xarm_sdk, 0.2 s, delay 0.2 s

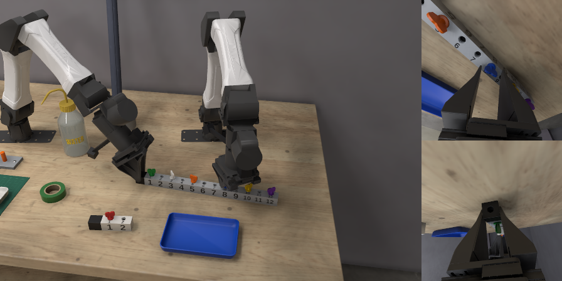R 279 94 20, 15 59 -79, -97 25 0, 25. L 335 329 43, 1 0 -100, -37 93 -1, 32. Camera 1117 256 710, -82 3 -57, 3 100 1
right.set_servo_cartesian([278.6, 94.2, 19.6, -179.8, 37.9, -104.2])
right.set_gripper_position(280)
left.set_servo_cartesian([335.2, 329.0, 43.0, -179.7, 0.2, -158.1])
left.set_gripper_position(368)

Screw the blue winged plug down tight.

right.set_servo_cartesian([278.7, 94.2, 19.6, -179.8, 37.8, -104.3])
right.set_gripper_position(163)
left.set_servo_cartesian([333.0, 328.9, 43.3, -179.9, -0.3, -106.7])
left.set_gripper_position(367)
